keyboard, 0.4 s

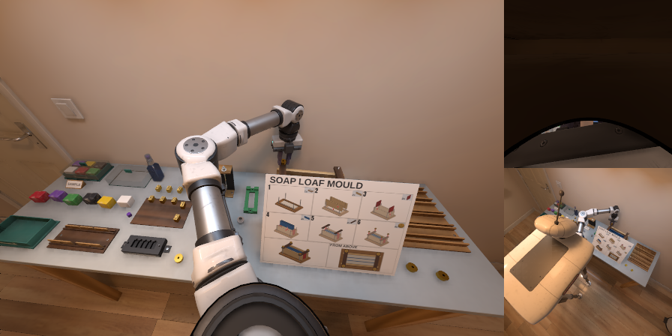R 134 493 570, 0 100 0, 99 0 13, 24. Base. Camera 1487, 0 68 73, 100 0 0

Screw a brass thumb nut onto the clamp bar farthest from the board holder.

> e38 z15
